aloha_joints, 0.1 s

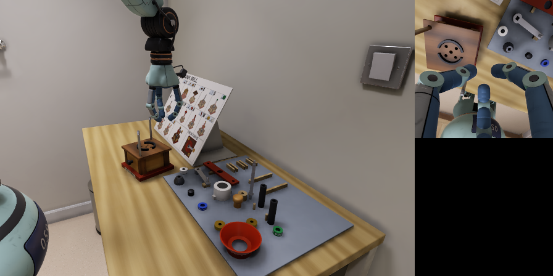R joints -24 22 108 -2 46 118, 425 189 202, 0 0 -100, -5 -100 0, 23, tips 0 -19 147, 17 10 146, -17 10 146. Torso joints 317. Base. Camera 210 -494 428, 43 81 -39, 89 -46 3
[-0.419, 0.382, 1.882, -0.041, 0.807, 2.064, 0.16, 0.000, -0.019, 0.147, 0.017, 0.010, 0.146, -0.017, 0.010, 0.146, 0.317, 0.000, 0.000, 0.000]

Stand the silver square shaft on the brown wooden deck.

[-0.315, 0.406, 1.840, -0.037, 0.819, 1.894, 0.14, 0.000, -0.019, 0.147, 0.016, 0.009, 0.147, -0.017, 0.009, 0.147, 0.317, 0.000, 0.000, 0.000]
